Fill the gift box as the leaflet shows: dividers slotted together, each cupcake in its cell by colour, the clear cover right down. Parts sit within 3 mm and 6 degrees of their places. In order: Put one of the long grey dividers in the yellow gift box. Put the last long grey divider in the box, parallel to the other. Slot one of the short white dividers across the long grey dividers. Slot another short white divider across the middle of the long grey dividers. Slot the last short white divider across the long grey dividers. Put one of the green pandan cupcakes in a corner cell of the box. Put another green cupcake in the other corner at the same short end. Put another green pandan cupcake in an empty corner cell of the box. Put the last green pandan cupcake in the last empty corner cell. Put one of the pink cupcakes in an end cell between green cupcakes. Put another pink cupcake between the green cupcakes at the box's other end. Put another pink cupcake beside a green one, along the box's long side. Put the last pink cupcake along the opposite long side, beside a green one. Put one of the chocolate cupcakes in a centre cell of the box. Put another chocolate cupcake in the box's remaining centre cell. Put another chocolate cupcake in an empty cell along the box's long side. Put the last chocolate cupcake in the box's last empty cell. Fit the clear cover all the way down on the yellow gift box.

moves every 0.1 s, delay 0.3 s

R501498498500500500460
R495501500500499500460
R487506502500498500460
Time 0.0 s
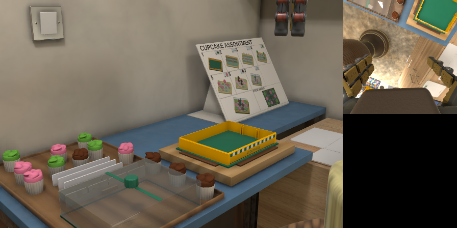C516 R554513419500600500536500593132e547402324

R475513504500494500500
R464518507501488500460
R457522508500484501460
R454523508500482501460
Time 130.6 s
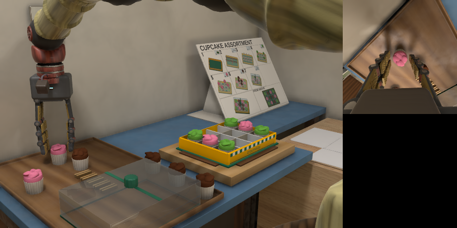C516 R427585473500600500599500510050e484486388

hold
hold
hold
R502489498
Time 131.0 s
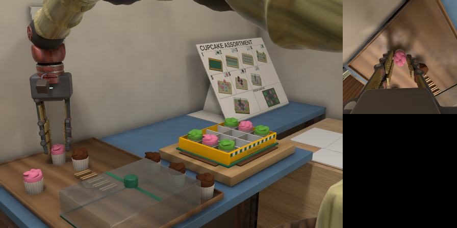C516 R427585473500600500599500510034e484486388

R502477498
R506462500
R513455501
R528460504
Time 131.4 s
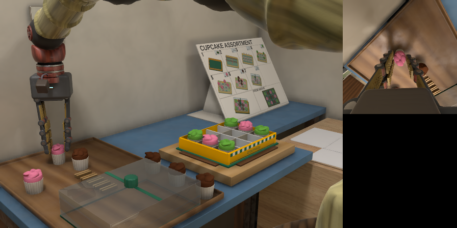C516 R427584473500600500599500510032e484486388

R541473508
R550487511
R554495512
R554498511
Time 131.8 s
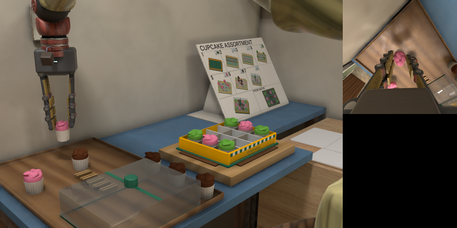C516 R433567474500600501599500510032e488473387

R554497511
R554497511
R555497511
R555498512
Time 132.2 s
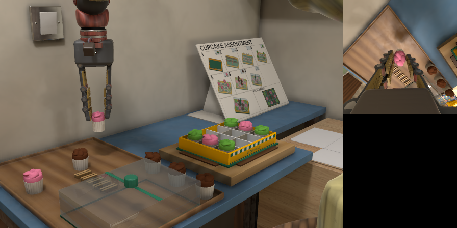C516 R456565480499600500599501510032e500464389

R554498512
R554497512
R554497511
R554498511
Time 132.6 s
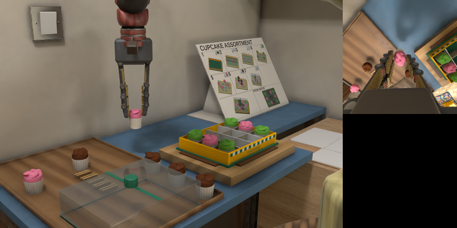C516 R479565486499600500599501510032e512460391

R554498511
R554498511
R552498511
R546498510
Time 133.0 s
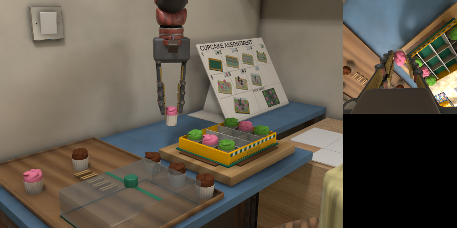C516 R500564491499600500599501510032e524460394

R539498508
R528498505
R519497503
R509498500
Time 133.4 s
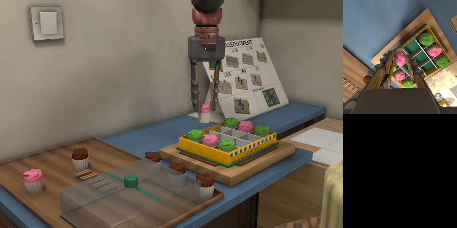C516 R525565498499600500599501510032e535462397

hold
hold
hold
hold
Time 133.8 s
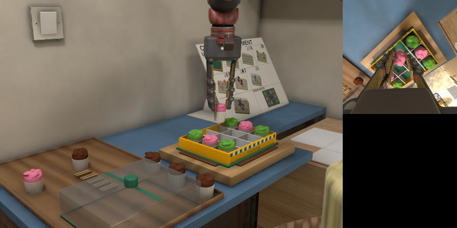C516 R534565500500600500599500510032e539464399

R501505499
R501513499
R501521498
R500521498
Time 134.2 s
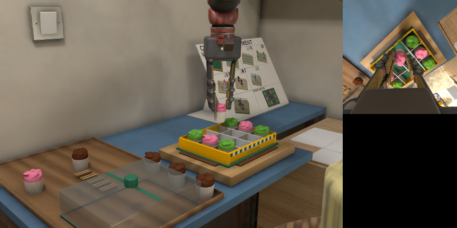C516 R534565500500600500599500510032e539464399

R500518498
R500511498
R501507498
R501505498
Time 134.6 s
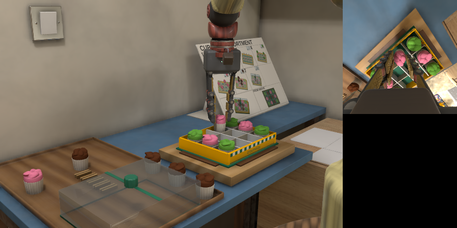C516 R534573500500600500599500510032e539468400

hold
hold
R500499499500500500511
hold
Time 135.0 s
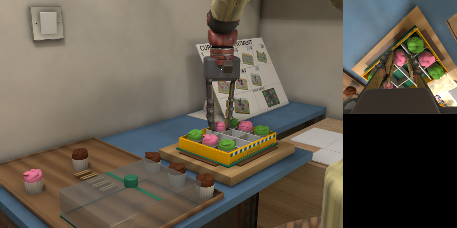C516 R534578500500600500599500510032e539471401

hold
R501499498
hold
hold
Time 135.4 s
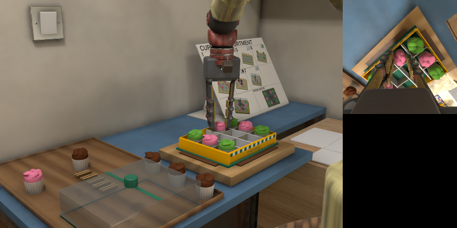C516 R534578500500600500599500510032e539471401

hold
hold
R500491498
R499485498
R494481495
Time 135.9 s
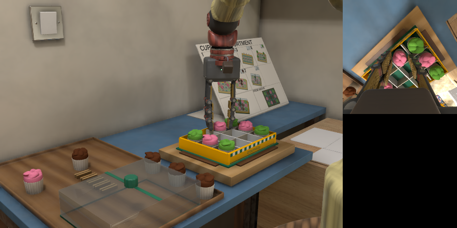C516 R534578500500600500599500510044e539471401

R486482489500500500508
R473485482500502500500
R462489476500504500500
R457493472500504500500
